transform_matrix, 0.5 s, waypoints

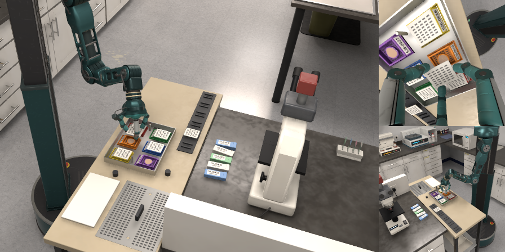R 259 -332 961, 1 0 -100, -2 100 0, 56, tips 0 -37 152, 30 17 152, -32 19 152. Base. Camera 94 -1601 2136, 22 71 -66, 97 -23 8
matrix: -1.000 -0.016 0.005 0.259 -0.016 1.000 0.001 -0.332 -0.005 0.001 -1.000 0.961; gripper: 0.056; thumb: 0.000 -0.037 0.152; index: 0.030 0.017 0.152; middle: -0.032 0.019 0.152
base: 0.000 0.000 0.000

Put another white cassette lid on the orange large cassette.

matrix: -1.000 -0.016 0.000 0.242 -0.016 1.000 -0.003 -0.339 0.000 -0.003 -1.000 0.947; gripper: 0.041; thumb: 0.000 -0.035 0.152; index: 0.028 0.016 0.151; middle: -0.029 0.017 0.152
